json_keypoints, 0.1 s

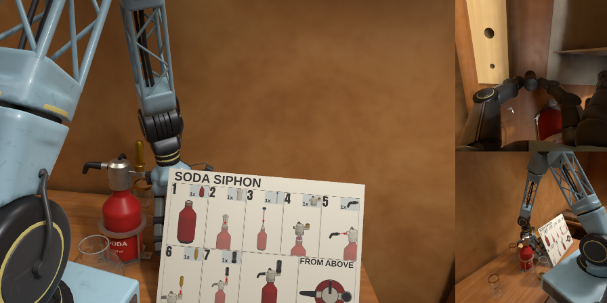R 557 -29 64, 4 -20 -98, -97 -22 1, 24, tips 0 -25 176, 30 124 157, 0 22 179, -30 124 157. Camera -153 -309 632, 88 22 -43, 27 -96 7
{"arm": {"points": [552.6, -4.2, 181.7, 578.8, -23.6, 64.2, 535.8, -33.5, 64.5], "thumb": [0.0, -25.4, 176.4], "index": [30.3, 124.0, 157.2], "middle": [0.0, 22.0, 179.0], "ring": [-30.3, 124.1, 157.0]}}

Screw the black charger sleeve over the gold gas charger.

{"arm": {"points": [552.5, -4.2, 181.7, 570.4, -25.5, 64.2, 544.1, -31.6, 64.4], "thumb": [0.0, -12.4, 171.4], "index": [30.3, 118.0, 162.2], "middle": [0.0, 2.0, 170.0], "ring": [-30.3, 119.1, 162.0]}}
